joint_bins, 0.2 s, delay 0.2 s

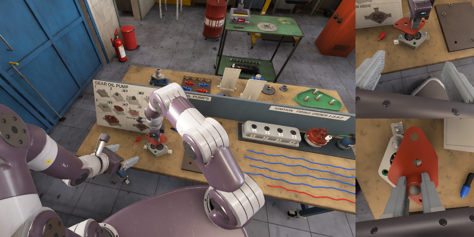R joints -17 59 18 75 0 28 132, 505 -57 102, 1 0 -100, 90 -43 1, 23. L joints 6 2 40 133 121 40 5, 358 95 283, 45 -51 -73, -75 -66 -1, 94. Torso joints 857. Base. Camera 14 -22 905, 58 -18 -79, -30 -95 0

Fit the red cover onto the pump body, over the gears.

123 122 135 138 126 118 135 36 128 128 128 128 128 128 128 255 128 128 128 128
